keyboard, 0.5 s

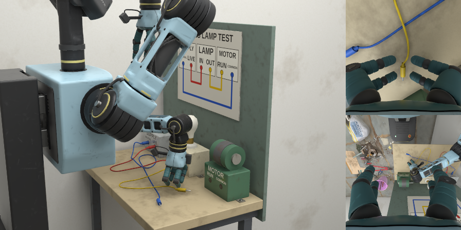R -62 159 1282, 0 100 0, -50 0 86, 112, tips 19 -66 131, 19 66 131, -19 66 131, -19 -66 131. L 3 619 1437, -8 100 2, 27 0 96, 24, tips 19 20 109, 19 -20 109, -19 -20 109, -19 20 109. Base. Camera 635, 0 25 97, 100 0 0

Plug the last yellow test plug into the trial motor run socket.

L> f17 j1 x2 thumb 0 -2 0 index 0 3 0 middle 0 3 0 ring 0 -3 0
